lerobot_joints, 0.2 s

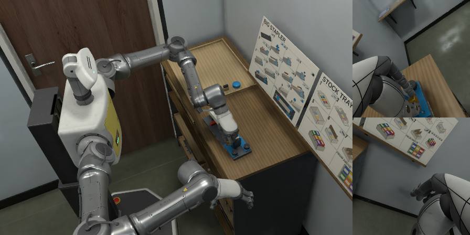R joints 50 104 -42 111 -91 58 -150, 532 -422 253, 0 0 -100, 100 -1 0, 104, tips 9 -10 133, 25 112 135, 7 113 135, -11 113 131. L joints 70 45 -78 114 63 -47 23, 593 -6 62, 1 0 -100, -40 92 0, 4, tips 16 -37 134, 17 -64 135, 7 -49 68, -11 -46 60. Torso joints 713. Base. Camera 442 -1109 1428, -3 69 -72, 99 -9 -13
{"right_j1.pos": 50.1, "right_j2.pos": 104.3, "right_j3.pos": -41.9, "right_j4.pos": 111.4, "right_j5.pos": -90.8, "right_j6.pos": 58.1, "right_j7.pos": -149.8, "right_grip.pos": 100, "right_thumb_x.pos": 8.8, "right_thumb_y.pos": -10.0, "right_thumb_z.pos": 133.1, "right_index_x.pos": 24.9, "right_index_y.pos": 112.3, "right_index_z.pos": 134.9, "right_middle_x.pos": 6.5, "right_middle_y.pos": 112.7, "right_middle_z.pos": 135.3, "right_ring_x.pos": -11.4, "right_ring_y.pos": 113.1, "right_ring_z.pos": 131.3, "left_j1.pos": 70.4, "left_j2.pos": 45.4, "left_j3.pos": -77.6, "left_j4.pos": 114.2, "left_j5.pos": 63.0, "left_j6.pos": -47.4, "left_j7.pos": 22.8, "left_grip.pos": 4, "left_thumb_x.pos": 16.3, "left_thumb_y.pos": -36.7, "left_thumb_z.pos": 133.7, "left_index_x.pos": 17.4, "left_index_y.pos": -64.4, "left_index_z.pos": 134.8, "left_middle_x.pos": 7.4, "left_middle_y.pos": -48.9, "left_middle_z.pos": 67.8, "left_ring_x.pos": -10.7, "left_ring_y.pos": -46.3, "left_ring_z.pos": 60.0, "t1.pos": 712.6, "forward.pos": 0.0, "left.pos": 0.0, "turn_left.pos": 0.0}

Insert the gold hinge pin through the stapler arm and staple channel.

{"right_j1.pos": 50.1, "right_j2.pos": 104.3, "right_j3.pos": -41.9, "right_j4.pos": 111.4, "right_j5.pos": -90.7, "right_j6.pos": 58.1, "right_j7.pos": -149.8, "right_grip.pos": 100, "right_thumb_x.pos": 8.8, "right_thumb_y.pos": -9.9, "right_thumb_z.pos": 133.1, "right_index_x.pos": 24.9, "right_index_y.pos": 112.2, "right_index_z.pos": 134.9, "right_middle_x.pos": 6.5, "right_middle_y.pos": 112.7, "right_middle_z.pos": 135.4, "right_ring_x.pos": -11.4, "right_ring_y.pos": 113.1, "right_ring_z.pos": 131.4, "left_j1.pos": 70.5, "left_j2.pos": 45.4, "left_j3.pos": -77.6, "left_j4.pos": 113.7, "left_j5.pos": 63.6, "left_j6.pos": -47.2, "left_j7.pos": 22.1, "left_grip.pos": 0, "left_thumb_x.pos": 20.3, "left_thumb_y.pos": -62.8, "left_thumb_z.pos": 122.6, "left_index_x.pos": 21.9, "left_index_y.pos": -39.9, "left_index_z.pos": 124.0, "left_middle_x.pos": 7.3, "left_middle_y.pos": -48.9, "left_middle_z.pos": 67.7, "left_ring_x.pos": -10.7, "left_ring_y.pos": -45.4, "left_ring_z.pos": 60.6, "t1.pos": 712.6, "forward.pos": 0.0, "left.pos": 0.0, "turn_left.pos": 0.0}
